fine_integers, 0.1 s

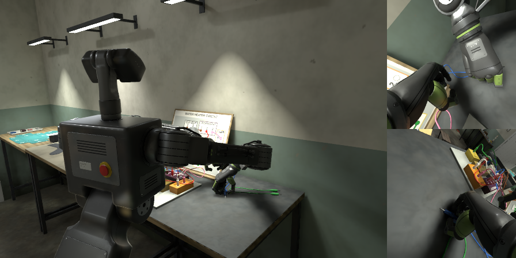R 497 -195 -2, 2 -4 -100, -42 91 -5, 12, tips 17 28 106, 17 66 108, 6 44 75, -10 40 66, -22 39 59. L 575 -112 75, 0 0 -100, -67 74 0, 12, tips 17 -28 106, 17 -66 108, 7 -43 74, -10 -40 66, -21 -39 60. Base. Camera -568 -606 564, 86 46 -21, 46 -89 -4
49706,-19485,-197,-6698,30581,-751,1239,1745,2769,10624,1723,6623,10827,581,4393,7467,-979,4050,6605,-2156,3892,5937,57497,-11173,7512,11315,-29301,-68,1202,1698,-2775,10643,1727,-6632,10798,663,-4322,7361,-996,-4029,6587,-2114,-3883,5981,0,0,0

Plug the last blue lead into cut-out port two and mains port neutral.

49692,-19457,-227,-6686,30602,-694,1225,1747,2774,10625,1664,6571,10812,572,4340,7408,-980,4053,6619,-2136,3893,5939,57536,-11174,7491,11318,-29297,-81,1207,1703,-2726,10675,1691,-6629,10804,664,-4356,7342,-1001,-4040,6544,-2087,-3876,5985,-9,5,-3
